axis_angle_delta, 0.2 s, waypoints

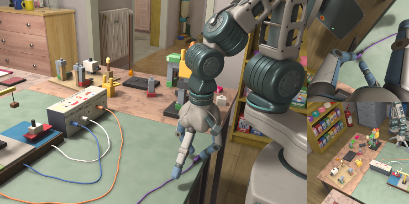R 328 76 32, 1 -9 -100, 100 5 0, 16, tips 0 -18 156, 122 0 140, 0 16 156, -122 0 139. Base. Camera 74 662 460, 52 -75 -41, -81 -58 3

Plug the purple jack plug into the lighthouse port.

position: 0.0 0.0 -1.3; rotation: 0.92 -0.38 0.05 0.3; gripper: 0.9; thumb: 0.0 0.2 -0.2; index: -0.7 0.0 0.6; middle: 0.0 -0.4 -0.1; ring: 0.6 0.0 0.5
base: 0.0 0.0 0.0
